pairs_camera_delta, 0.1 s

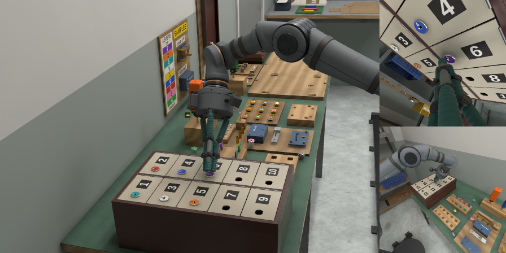R 49 103 1200, -10 97 -22, 24 24 94, 5. Base. Camera 755, -6 -91 -41

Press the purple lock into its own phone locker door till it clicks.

position x=+0 y=+0 z=+0 grip=+3
